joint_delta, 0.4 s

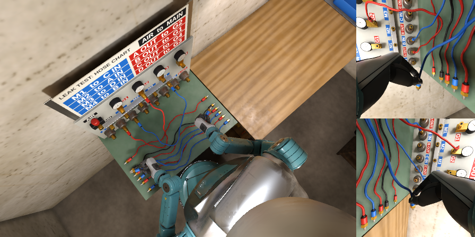R joints 3 15 -42 137 -38 -95 -12, 368 -189 1006, 30 -66 -69, 90 44 -2, 0, tips 14 37 125, 16 54 126, 6 45 63. L joints -1 22 -37 137 -33 -88 -6, 372 222 988, 31 64 -70, -91 42 -2, 0, tips 14 -39 126, 17 -56 127, 6 -45 63. Torso joints 411. Base. Camera 236 106 2104, 19 -16 -97, -64 -77 0

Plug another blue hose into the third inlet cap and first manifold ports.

R586477482493634512383500t502515495i502486495m500500500 L561580528496702602417500t501485495i502516495m500500500 B500500500
